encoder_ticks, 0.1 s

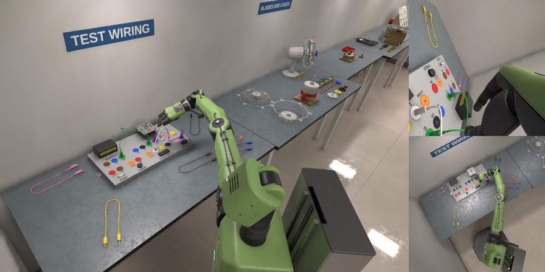R joints -24 98 27 87 51, 390 -697 165, 62 -9 -78, 53 78 34, 15, tips 15 26 124, 15 68 126, 6 43 74, -10 40 66. Torso joints 464. Base. Camera 214 407 957, -3 -80 -61, -100 -3 9
1778,3161,2351,3039,2627,15,15,26,124,15,68,126,6,43,74,-10,40,66,464,0,0,2048

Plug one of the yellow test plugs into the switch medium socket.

1814,3177,2426,3046,2804,15,15,25,124,15,67,126,6,43,74,-10,40,66,464,0,0,2048
